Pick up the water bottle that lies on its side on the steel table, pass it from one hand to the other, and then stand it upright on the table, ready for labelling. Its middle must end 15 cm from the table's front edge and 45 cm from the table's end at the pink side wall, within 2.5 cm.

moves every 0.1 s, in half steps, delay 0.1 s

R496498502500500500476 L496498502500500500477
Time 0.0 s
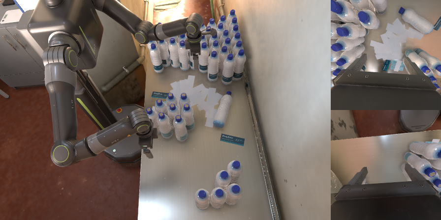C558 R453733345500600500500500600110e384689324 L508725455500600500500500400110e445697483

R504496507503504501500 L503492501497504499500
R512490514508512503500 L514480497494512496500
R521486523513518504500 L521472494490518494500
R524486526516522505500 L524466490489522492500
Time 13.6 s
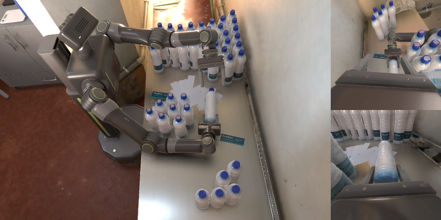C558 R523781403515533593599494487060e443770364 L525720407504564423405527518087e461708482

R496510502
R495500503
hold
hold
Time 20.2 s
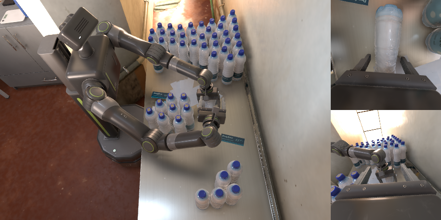C558 R523725394513523596599507485091e451744355 L525787418514596475403518515083e455723471

L492496506499500498460
R496498502 L492496506499500498460
L490496507500500500490
L489496505500502500490
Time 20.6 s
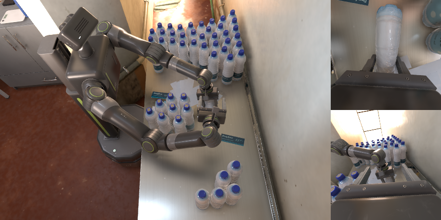C558 R523725394513523596599507485090e451745355 L525787418514596475403518515056e455722470

R495494503 L491484505498502501490e503548514
R492492502501500502500 L490470507497500499490
R492492502 L492460511499500498500
R492490502501498502500 L495446512499504498500
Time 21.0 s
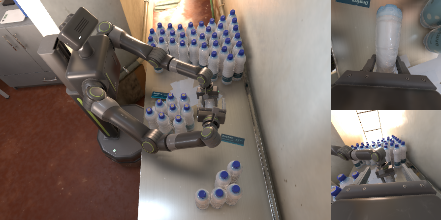C558 R522725394512523597599508485090e451744354 L525784418514596475403518515056e455732473

R488486499502498504500 L497426513499510494500
R488484499502498504500 L504418516498516492500
R489486501502498504500 L512412519497524490500
R489486501503498505500 L516408519497530486500
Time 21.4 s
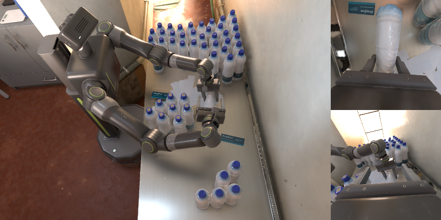C558 R521722393510522597599510487090e451743354 L527769421515595473406522525055e457731475

R487484500503498505500 L514414518498530483500
R487482500503498505500 L512418514498530483500
R487482500502498504500 L510422511496530484500
R487482500502498504500 L509426509498530483500
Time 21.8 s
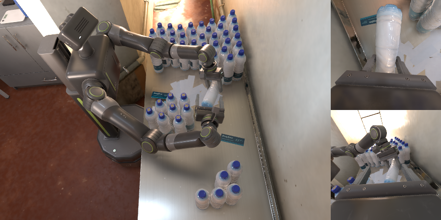C558 R519719393508520598598515489090e451742353 L531750423519593468418533546055e460721478

R487482500503498505500 L505428506499530480500
R486482498504498507500 L501430502498528479500
R486480498504498507500 L496436496498526479500
R486480498503498505500 L493442490500526478500
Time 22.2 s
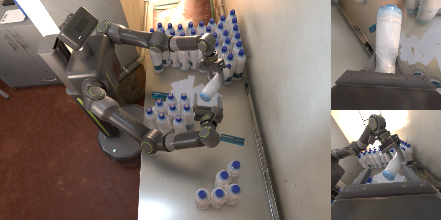C558 R517716392506518598598520491090e451741353 L534735423526589463436545563055e460712480

R483480497503498505500 L488448486500526478500
R483478497504496507500 L484452481501524475500
R484476499504496507500 L480456479501524475500
R484476499504498507500 L477456476501524475500
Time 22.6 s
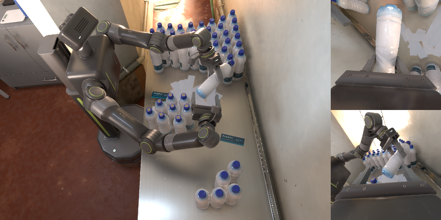C558 R514712391502516599597525494090e450739352 L532725418534584458460554574055e460713479

R484478499504498507500 L475456477499524476500
R483478497504496507500 L475456477499524476500
R484478499504496507500 L476454479499526476500
R484478499504498507500 L476452479501526475500
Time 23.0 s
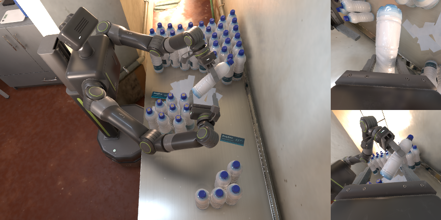C558 R511707390499513599595531497090e450737351 L528716413541577451485558580055e459716477

R486480498503498505500 L477452480502526477500
R486480498503498505500 L476454483500526478500
R487480500503498505500 L477454485500526478500
R485480501503496505500 L477454485502526477500
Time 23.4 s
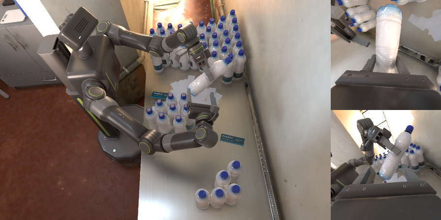C558 R509703389497511599593535499090e450736350 L523706408544570443513558581055e459716476

R485480501504496507500 L474452484502526477500
R487480500503498505500 L471456483499524476500
R487480500503498505500 L470456481499524476500
R485482501503498505500 L469458482499524476500
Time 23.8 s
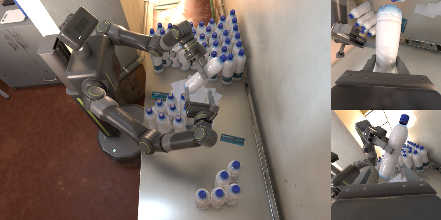C558 R507699388494508600592540502090e450734350 L518697403544562435539552576055e458715476

R486482503503498505500 L468458485499524476500
R488482504503498505500 L470462486500522478500
R488482504502496504500 L471464488501520479500
R487484505502496504500 L472468489499518480500
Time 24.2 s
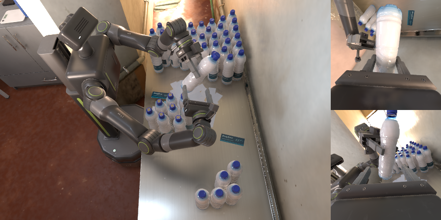C558 R505695388492506600590544505090e450733349 L512688399542555428560542568055e458714475

R486484507503498505500 L475470490498516483500
R489486505502498504500 L481478494499512489500
hold
hold
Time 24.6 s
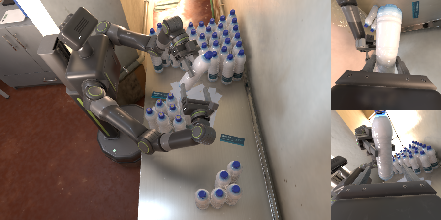C558 R503693389490504599588546507090e450732349 L508684397540550423571535561055e458713474

L497498504500500500500
R495498503
R493498508
R490500530
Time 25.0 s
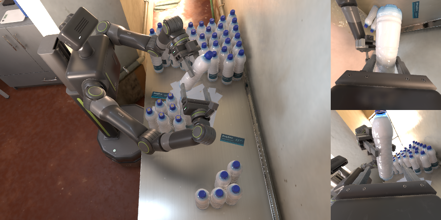C558 R503693389490504599588546507090e450732349 L509684397540550424571535561055e458713474

R490502550501500502500
R487504558502502504500
R487502558
R487502554
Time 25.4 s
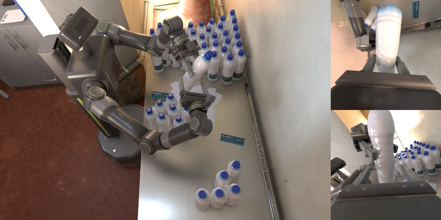C558 R501694399491503600588548507090e450737350 L509684397540550424571535561055e458713474

R489500544
R492498524
hold
R496498502
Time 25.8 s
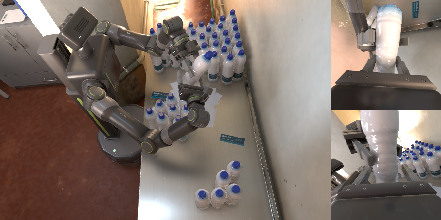C558 R500694407491503600588547507090e451741353 L509684397540550424571535561055e458713474

hold
R497498504500500500460
R497498504500500500460
R496498502500500500460
R495498503500500500460
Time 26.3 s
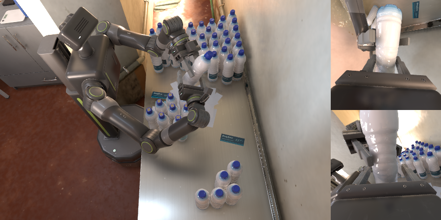C558 R500694407491503600588548507080e451741353 L509684397540550424571535561055e457713474

R495498503500500500460
R496498502500500500460
R496498502500500500490
R496496502500500500490
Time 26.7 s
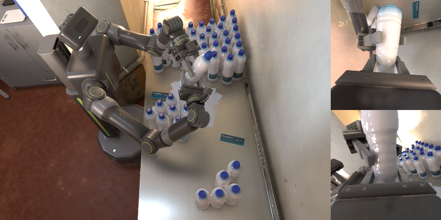C558 R500694406491503600588548507058e451742353 L509684397540550424571535561055e457713474

R497496504500500500490
hold
L496496504
R496498502
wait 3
L496498504499500498535
hold
hold
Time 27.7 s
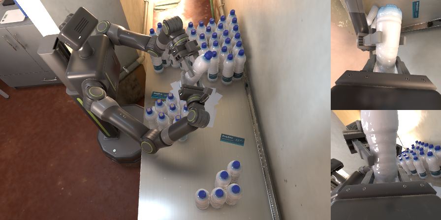C558 R500694407491503600588547507058e451741353 L509684397541550423571535561055e458713474

hold
hold
hold
L495496507
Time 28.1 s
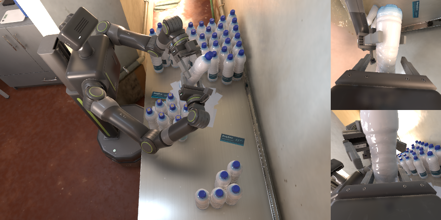C558 R500694406491503600587548507059e450742353 L509684397541550423571535561090e458714474

L486486521
R495498498501500497500 L478476536
R491506478499502494500 L475470544
R487514453497506490500 L475470544
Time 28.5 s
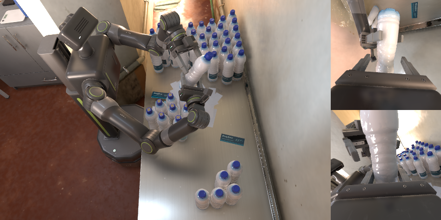C558 R500695405491502600588547507059e450742353 L506680402541550423571535561090e459714476

R484520434497508490500 L473472540
R483524426496508488500 L477476534
R479530419494510488500 L487486522
R476536413493510486500
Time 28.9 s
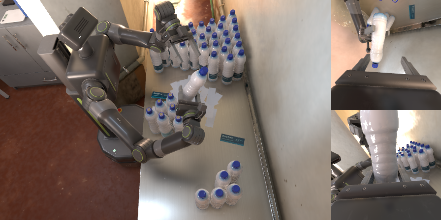C558 R497700390497506600592540500059e442742343 L501675410541550423571535561090e461712480

R474542413495510485500
R472548418495510487500
R470556423495510487500
R469564430495510485500
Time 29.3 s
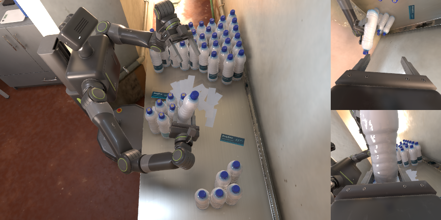C558 R491711370507510599595530491059e427742331 L501675410541550423571535561090e461712481

R469572439495510485500
R468580447494510488500
R468584454495508489500
R467586461495508489500
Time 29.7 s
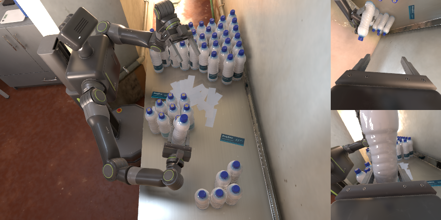C558 R485729356516512598597519482059e410743323 L501675410541550423571535561090e461712481

R464586464494508488500
R459584467495510487500
R452580468497512486500
R450578472497512486500
